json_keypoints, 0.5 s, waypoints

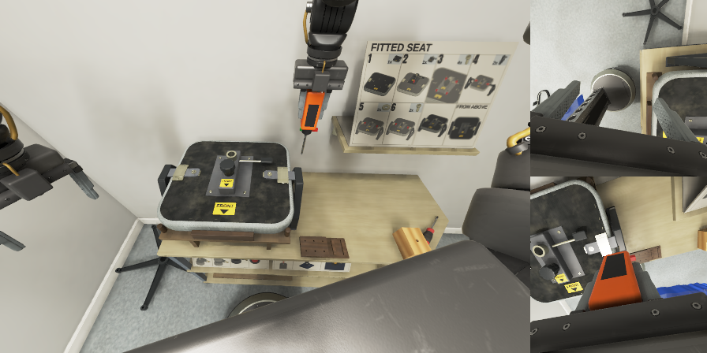R 518 -253 496, 0 0 -100, -33 -94 0, 42. L 377 314 453, -11 12 -99, 81 -57 -16, 110. Base. Head -15 50. Camera 125 -21 752, 62 -17 -77, -26 -97 0
{"right": {"points": [517.6, -252.6, 615.7, 527.8, -223.8, 495.6, 507.3, -282.1, 495.8]}, "left": {"points": [390.8, 299.2, 571.6, 429.6, 277.2, 442.6, 324.5, 350.8, 464.0]}, "base": [0.0, 0.0, 0.000], "head": [-0.262, 0.872]}

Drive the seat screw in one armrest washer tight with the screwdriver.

{"right": {"points": [516.7, -252.2, 617.4, 525.4, -228.2, 497.3, 508.2, -277.0, 497.5]}, "left": {"points": [390.2, 299.9, 571.4, 429.1, 277.9, 442.4, 324.0, 351.5, 463.8]}, "base": [0.0, 0.0, 0.259]}
